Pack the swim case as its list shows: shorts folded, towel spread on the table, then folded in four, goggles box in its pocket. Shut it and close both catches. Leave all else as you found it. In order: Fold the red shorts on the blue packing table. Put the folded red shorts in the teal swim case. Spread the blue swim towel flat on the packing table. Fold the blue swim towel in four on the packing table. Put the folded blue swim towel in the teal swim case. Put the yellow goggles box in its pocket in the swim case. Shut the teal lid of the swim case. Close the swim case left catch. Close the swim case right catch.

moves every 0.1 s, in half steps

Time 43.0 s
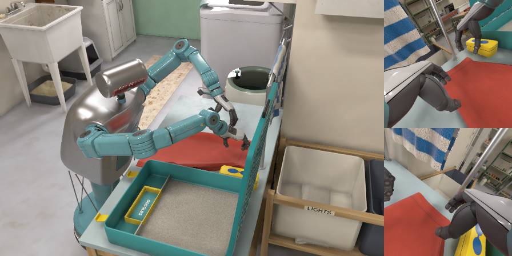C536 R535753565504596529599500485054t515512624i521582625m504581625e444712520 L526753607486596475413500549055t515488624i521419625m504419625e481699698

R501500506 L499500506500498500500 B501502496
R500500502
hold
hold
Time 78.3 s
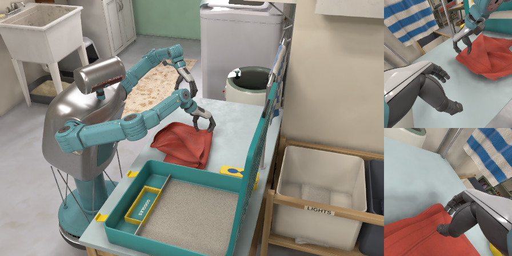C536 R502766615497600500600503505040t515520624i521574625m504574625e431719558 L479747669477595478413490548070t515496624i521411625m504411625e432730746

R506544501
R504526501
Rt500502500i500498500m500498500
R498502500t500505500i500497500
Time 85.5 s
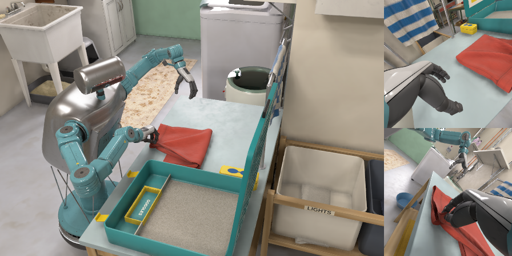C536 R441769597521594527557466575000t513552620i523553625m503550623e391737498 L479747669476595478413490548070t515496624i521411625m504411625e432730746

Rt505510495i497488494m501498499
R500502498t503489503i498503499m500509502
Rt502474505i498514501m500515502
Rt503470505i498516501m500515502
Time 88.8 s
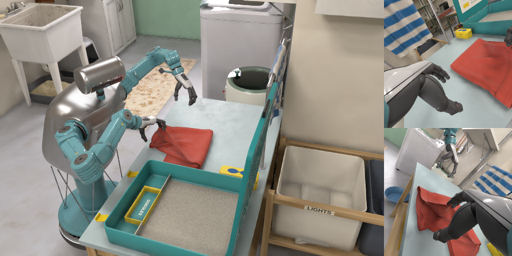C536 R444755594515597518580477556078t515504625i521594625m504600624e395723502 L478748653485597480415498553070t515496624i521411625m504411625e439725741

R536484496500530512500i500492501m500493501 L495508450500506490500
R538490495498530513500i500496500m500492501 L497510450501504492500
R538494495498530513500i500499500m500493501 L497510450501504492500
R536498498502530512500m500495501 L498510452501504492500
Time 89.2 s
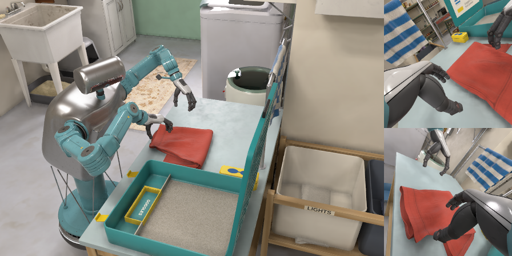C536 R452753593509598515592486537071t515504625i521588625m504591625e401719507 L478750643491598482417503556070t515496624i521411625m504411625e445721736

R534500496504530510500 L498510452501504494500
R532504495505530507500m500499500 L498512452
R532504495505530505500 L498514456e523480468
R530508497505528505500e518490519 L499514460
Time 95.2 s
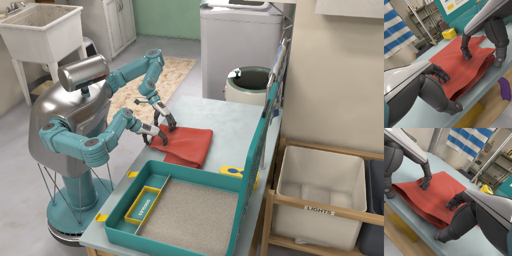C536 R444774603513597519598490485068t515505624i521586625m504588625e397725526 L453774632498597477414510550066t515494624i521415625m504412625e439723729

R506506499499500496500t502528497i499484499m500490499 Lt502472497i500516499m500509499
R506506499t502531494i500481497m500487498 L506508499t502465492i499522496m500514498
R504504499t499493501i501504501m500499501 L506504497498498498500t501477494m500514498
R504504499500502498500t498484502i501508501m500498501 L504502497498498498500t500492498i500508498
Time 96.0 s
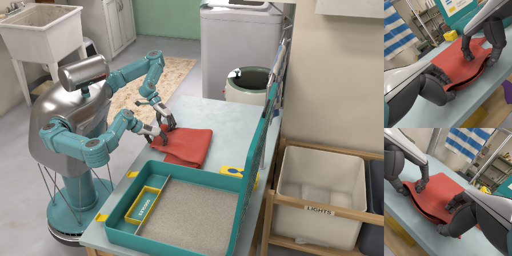C536 R447774603516597519598486485043t516519624i521577625m504576625e397726526 L455775631501597475414514549021t516468622i521434624m504430624e440725728

R504510499500500498500t500511499i500493499m500497499 L506506497500500500500t499512502i500494502m500498502
R504510499t501524495i499486497m500493498 L506508497500500498500t499511502i500497501
R508510499t503536488i499478494m500488496 Lt499506501i500502500m500501501
R508506499500502498500t503531488i499481494m500488496 L504510499500498500500t500500501
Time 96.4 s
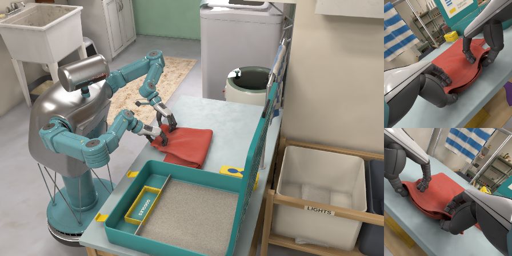C536 R448775603517597519598486485015t517538620i521564623m504571624e397726526 L455774630503597475414515549030t516474624i521428626m504429625e440725728

R506504499t502520492i500486496m500488498 L504510499t500493499i500505499m500502499
R506504499500500498500t501514495 L506508497498500498500t501482495i499511497m500505498
R508506499500500498500t501515494i500486496m500493499 L508508497t502471490i499518495m500509497
R506508499i499485496m500493499 L508504497t503471488i499519494m500510497
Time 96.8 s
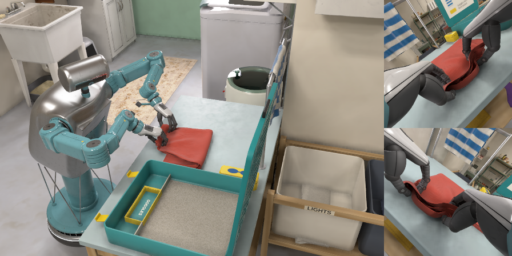C536 R449775603519596519597484485005t518543620i521562623m504563623e397727526 L456775630503596474414516549009t517460620i521439623m504433623e440725728

Rt501517493i499484495m500493499 L506504497500498498500i500515495m500509498
R506508497500500498500m500493499 L506506497t502480491i500516494m500508498
R508508497t501520491i500483494m501492498 L506508499t502480490m501508498
Rt502522489i499481492m501491497 L506508499500500500500t502479490i499518494m501508498
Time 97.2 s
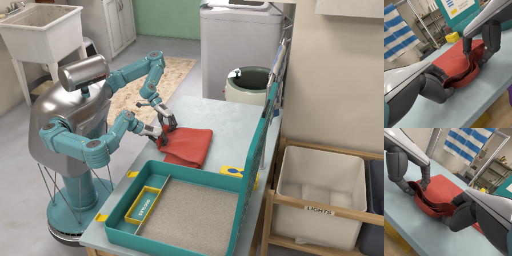C536 R449775602521596519597482485004t518543620i521562624m504561624e397727526 L457775629505596473414518548004t518457620i522439624m504437623e441726727

R508510499500502500500t502523489i499480492 L506508499498500500500t502478489i498519493m501508498
R508508499m500491497 L506508497m500508498
R508508497i500479492m500491497 L506508497500498500500t501476488i498519492m500508497
R508508497498500500500 L508510497i499520492m500508497
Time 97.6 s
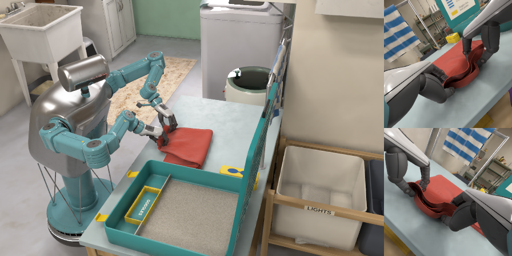C536 R450775602521596518597481484004t518543621i521562625m504560624e398727526 L458775629506596472414519547003t517457621i521439624m504439623e441726727

Rt502524488 L506508499500500500500t502476488
R506510499500502500500i499479491m500490496 L506508499
R506508497t501525487 Lm500508498
R504508497i499478491 Lt502475487i499521491
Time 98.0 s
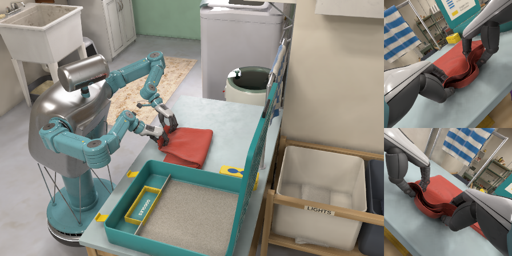C536 R451775602522596518597481484003t518542621i521561625m504560624e398727527 L458775628507596472414520548003t517457621i521439625m504439623e441726727

hold
Lm501508497
Rt501526487
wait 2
R508498497500500500500m501490496 L508498499
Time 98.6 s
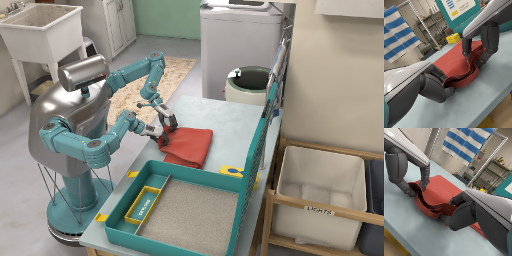C536 R451775602522596518597480484003t520542622i524560625m504559624e398728527 L458775628507596472414520548003t517457621i519439624m505440623e441726727

R515486493t500527486 L515486495500498500500
R521472492500500498500 L521472492
R523462492t500524488i496480491m500491496 L521462492498500498500t502478489i501520492
R523458492500500498500t499518493i496484494m500493498 L523458492497500496500t501484494i501515495m500505499
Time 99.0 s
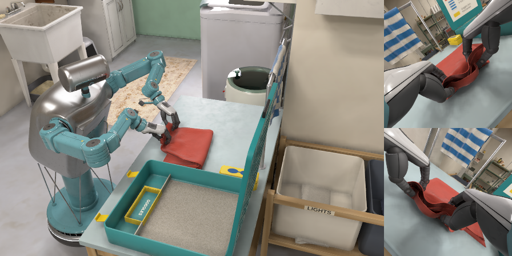C536 R455770601523596518597480484002t520543622i524561625m504559624e397725526 L462770627507596472414520547002t517456621i519439625m505440623e441724726

R525456492499502496500t498510496i496489496m500496499 L525456492t500491497i501511497m500502500
R525456492t498510497 L525456492500498498500t500492498i500510497
R521460492499500496500e494476501 L523460492t500491497i500511497m500504499
R519466493 L519468493498500498500
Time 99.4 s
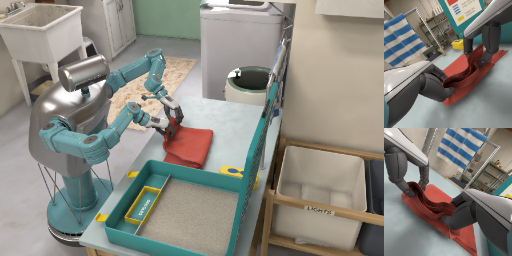C536 R460761599525595517596477483003t518542623i521561625m504559625e396721527 L467761626509595471414522546003t517457622i520439625m505440625e441720725

R515474493 L515474493498500498500
R510484496 L510484496i500511496
L504494499
R500500500
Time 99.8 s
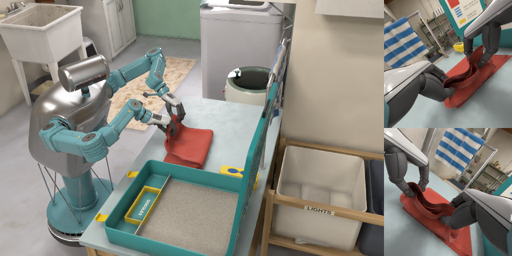C536 R462757598526595517596477483003t518542623i521561625m504559625e396719527 L469757625509595470414523546003t517457622i521439625m505440625e441719724

Li500511496
hold
hold
hold
R500502500 Lt499489496
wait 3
R513488496498500498500 L513488496500500498500e499488496
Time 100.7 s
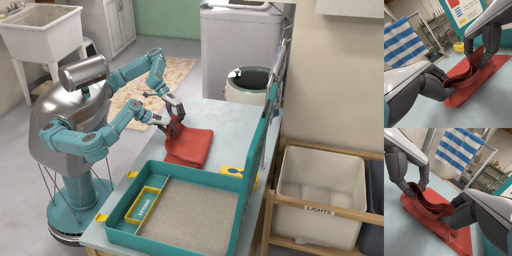C536 R462757598526595517596477483003t518542623i521561625m504559625e396719527 L469757625509595470414523546003t518457623i521439625m505440625e441719724

R527474489497500496500 L527476491499500496500
R534464486497500494500 L536466488501500494500
R536460486497500494500 L538462485501502494500
R540454485497498494500 L542454485499502492500
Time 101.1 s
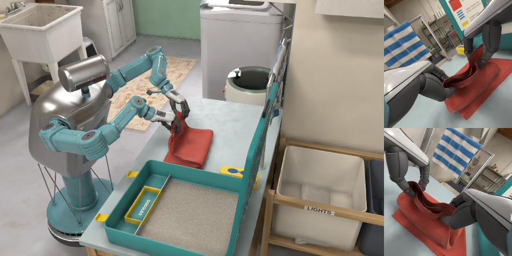C536 R469751596529595515595474484003t518542623i520561625m504559625e396717528 L476751622513595471415526546003t518457623i521439625m505440625e441716721

R542452485495498493500 L544450486499502492500
R544446484495500493500e500474514 L544446486498500490500
R542440485495500493500 L544442484498500490500e502478477
R540436485494498491500 L542438485498502490500e500472476
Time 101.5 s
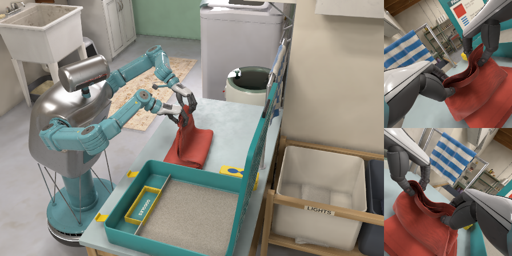C536 R478739592533594512594469486003t518542623i520561625m504559625e396712531 L486739619518594470417531547003t518457623i521439625m505440625e442713717

R536434486496498490500 L540434485500502490500
R532430488494498491500 L535430490500502490500
R527428489494498491500 L529428491500502488500
R521424492494498491500 L521424492498502488500
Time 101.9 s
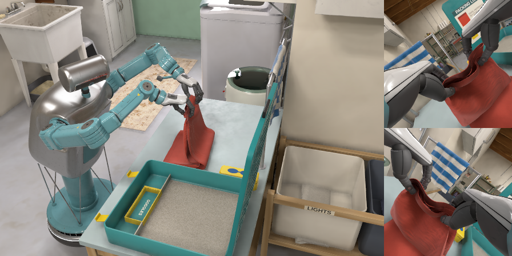C536 R485725590538592509592463489003t518542623i520561625m504559625e397708534 L494725617524592469421537548003t518457623i521439625m505440625e442708712

R513420496494500489500 L513420496498502488500
R504418499494500487500e491464520 L506418499498500486500e488468488
R496414501493500483500e487460517 L498416500495500483500
R490412502493500481500 L490412502493500481500
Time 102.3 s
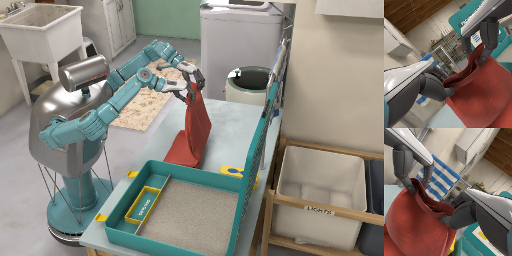C536 R487707589546588505588454491003t518542623i520561625m504559625e395701538 L495707616533589467425546548003t518457623i521439625m505440625e440702709

R489412504495500481500 L489412504493500481500
R487410506495500481500 L489410506495500481500
R485408507493500481500 L485408505495500481500
R483410505493500481500e481464520 L483410505493500481500e492482491
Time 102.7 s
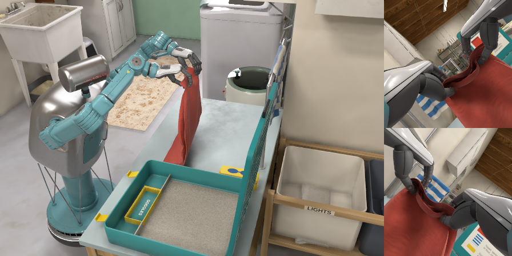C536 R484688590558582501581442493003t518542623i520561625m504559625e392695541 L493688617545582463432557546003t518457623i521439625m505440625e437697708

R483412505495500483500e481464520 L483412507493500483500e492484489
R483416507495500483500e483468521 L485414507493500483500e497488484
R483418507495500485500 L483416505495500483500e497488482
R483422505493500485500 L481422505495500485500e499490480
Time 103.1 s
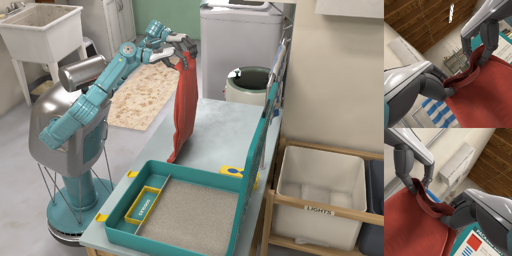C536 R481670591567574498574433496003t518542623i520561625m504559625e388688546 L490670618554574460440567543003t518457623i521439625m505440625e436694705

R481424505496500487500 L479426508496500487500e497486480
R479428508496500487500 L479430508496500489500e493484481
R477430508496500487500 L479432508496500487500e496486478
R479436508496500489500 L479436508496500489500
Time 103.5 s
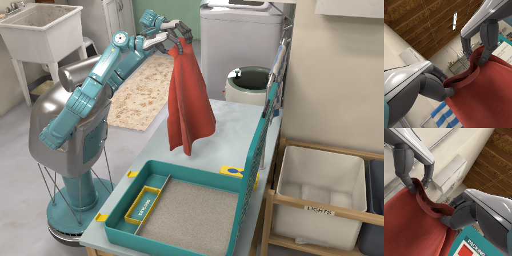C536 R477654592574567496567426498003t518542623i520561625m504559625e385683551 L486654619561567458446574541003t517457623i521439625m505440625e435691701

R479440508496500489500 L481440507496500489500
R479446508496500490500 L479444508496500489500
R481452505496500490500e499494520 L481452505496500490500e495488485
R483458505497500492500 L483458505497500492500e495490483
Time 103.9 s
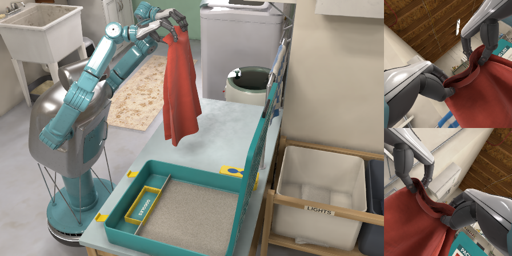C536 R473642594578562494562422500003t518542623i520561625m504559625e384680555 L482642621565562456452579539003t517457623i521439625m505440625e433688698

R487466504499500492500 L487466504497500494500
R490476504 L490478504
hold
hold
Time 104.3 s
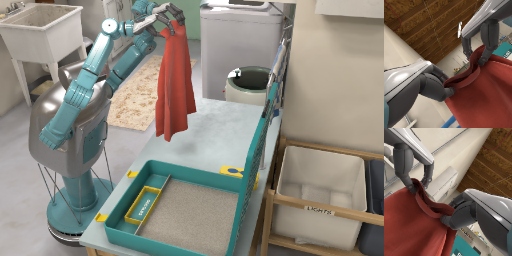C536 R471637594580559494559420501003t518542623i520561625m504559625e383679557 L480637622567560455454580538003t517457623i521439625m505440625e432686696

hold
L498498500
hold
hold
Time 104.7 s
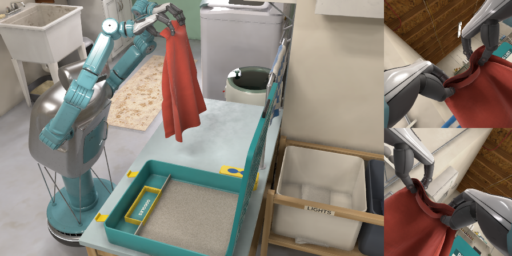C536 R471637594580559494559419501003t518542623i520561625m504559625e383679557 L480637621567559455454580538003t517457623i521439625m505440625e432686696

hold
hold
hold
hold
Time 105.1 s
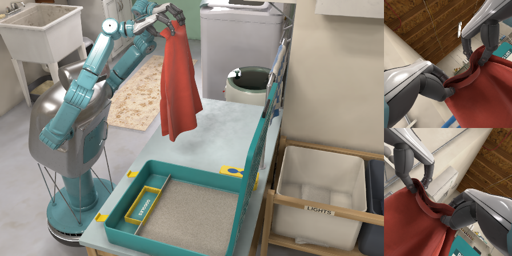C536 R471637594580559494559420501003t518542623i520561625m504559625e383679557 L480637621567559455454580538003t517457623i521439625m505440625e432686696

hold
hold
hold
hold
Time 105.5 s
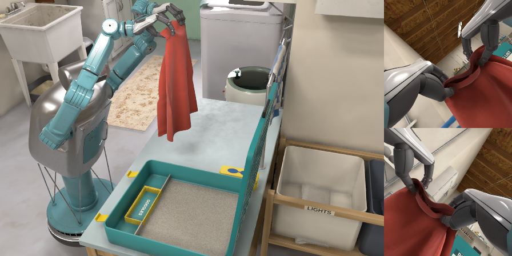C536 R471637594580559494559420501003t518542623i520561625m504559625e383679557 L480637621567559455454580538003t517457623i521439625m505440625e432686696

hold
hold
B501498500
B504491500
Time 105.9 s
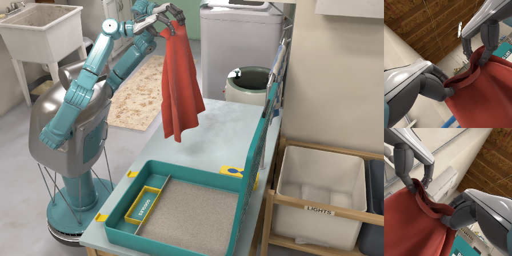C536 R471637594580559494559420501003t518542623i520561625m504559625e383679557 L480637621567559455454580538003t517457623i521439625m505440625e432686696

B509483500
B513474499
B516466499
B519459500
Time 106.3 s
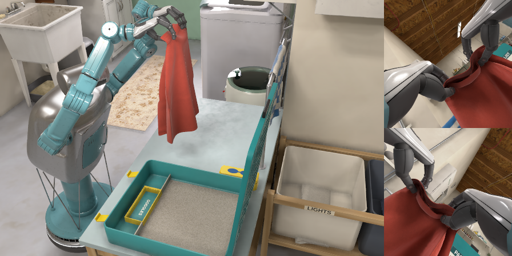C536 R473637582580559493559420501003t518542623i520561625m504559625e384679545 L482637609567559455454580538003t517457623i521439625m505440625e434686684

B522454500
B524449499
B526444499
B528441499
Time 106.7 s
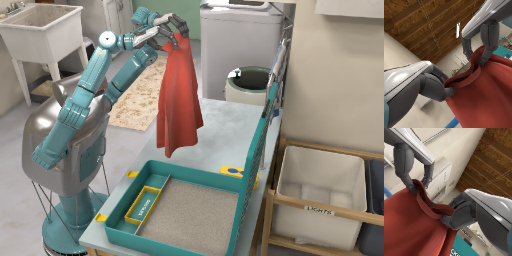C536 R475637557580559493559420501003t518542623i520561625m504559625e387679520 L484637584567559455454580538003t517457623i521439625m505440625e436686659

B528440499
B528440499
B528440499
B528441499
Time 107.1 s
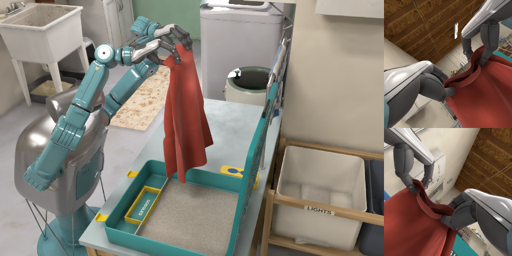C536 R478637527580559493559420500003t518542623i520561625m504559625e390679490 L487637554566559455454580538003t517457623i521439625m505440625e439686629

B526445499
B524449499
B522455499
B519461500
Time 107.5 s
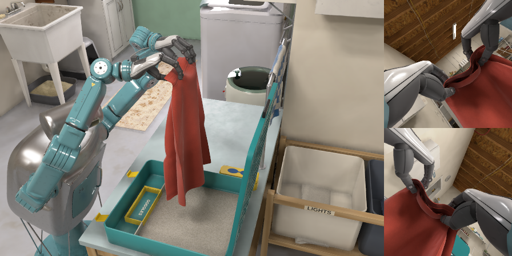C536 R481637501580559493559419500003t518542623i520561625m504559625e392679465 L490637528566560455454580538003t517457623i521439625m505440625e442686603

B515468500
B511475500
B508483499
B504492500
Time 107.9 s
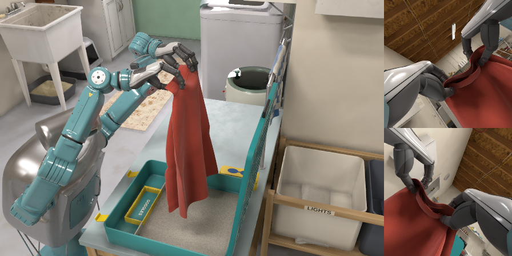C536 R482637488580559493559419500003t518542623i520561625m504559625e393679452 L491637515566560455454580539003t517457623i521439625m505440625e444686590

hold
hold
hold
hold
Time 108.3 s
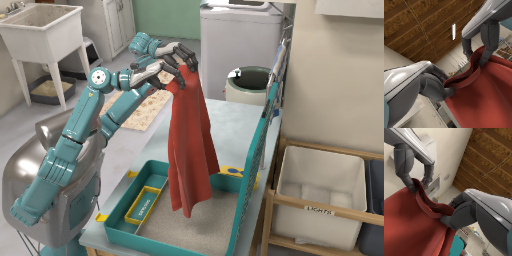C536 R482637488580559493559419500003t518542623i520561625m504559625e393679451 L491637515566559455454580538003t517457623i521439625m505440625e444686590

hold
hold
hold
hold
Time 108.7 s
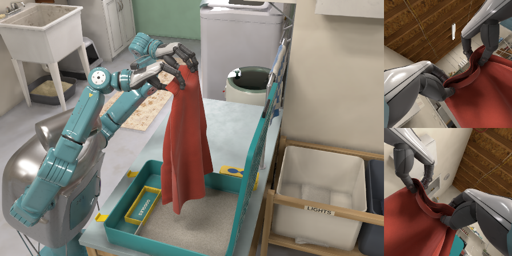C536 R482637488580559493559420500003t518542623i520561625m504559625e393679451 L491637515566559455454580538003t517457623i521439625m505440625e444686590

R500500500
hold
hold
hold
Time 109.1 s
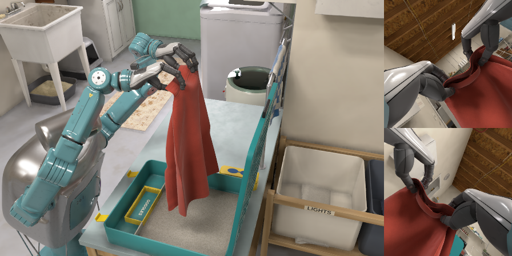C536 R482638488580559493559419500003t518542623i520561625m504559625e393679451 L491637515566560455454580538003t517457623i521439625m505440625e444686590

hold
hold
hold
hold
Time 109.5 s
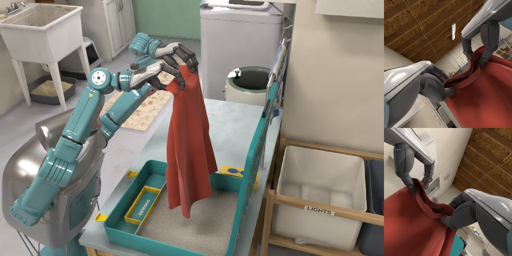C536 R482638488580559493559420500003t518542623i520561625m504559625e393679451 L491637515566560455454580538003t517457623i521439625m505440625e444686590

hold
hold
hold
R507500495 L509500494
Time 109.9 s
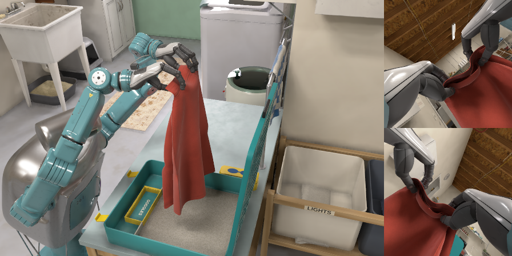C536 R482638488580559493559420500003t518542623i520561625m504559625e393679451 L491637515566559455454580538003t517457623i521439625m505440625e444686590

R516502487 L518502487500500502500
R523504482500500502500 L525506481
R527506479 L525506481
R527506481500498502500 L527508481500500502500
